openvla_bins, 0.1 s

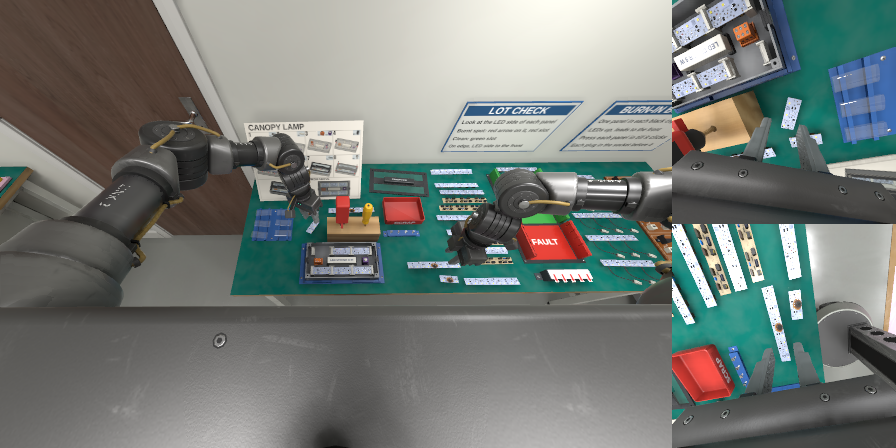R 349 96 677, 0 48 88, 1 88 -48, 27. L -90 -23 810, 14 55 82, -84 -37 40, 36. Base. Camera 782, 0 -48 -88

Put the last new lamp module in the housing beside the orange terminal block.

128 128 128 128 128 128 63 128 128 129 128 128 128 84 128 128 128
